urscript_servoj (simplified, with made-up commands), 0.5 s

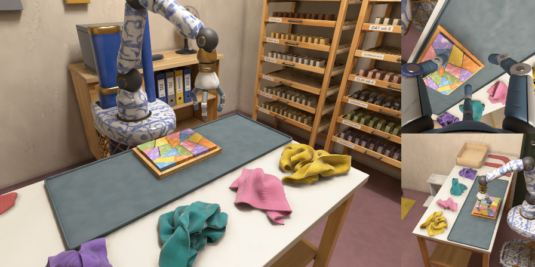R joints -32 10 -12 110 2 60 6, 428 140 148, 1 -1 -100, 97 23 1, 85, tips 0 -51 146, 44 25 147, -44 25 146. Torso joints 495. Base. Camera 1124 -415 531, -70 53 -48, 60 80 -1
servoj([-0.5602, 0.1816, -0.2141, 1.9189, 0.0361, 1.0415, 0.1011])
rq_move(102)
set_thumb([0.000, -0.051, 0.146])
set_index([0.044, 0.025, 0.147])
set_middle([-0.044, 0.025, 0.146])
set_torso([0.495])
set_base([0.000, 0.000, 0.0000])

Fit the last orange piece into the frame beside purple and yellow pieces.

servoj([-0.5954, 0.1357, -0.1919, 1.9166, 0.0296, 1.0874, 0.1612])
rq_move(98)
set_thumb([0.000, -0.052, 0.146])
set_index([0.045, 0.026, 0.146])
set_middle([-0.045, 0.026, 0.147])
set_base([0.000, 0.000, 0.0001])
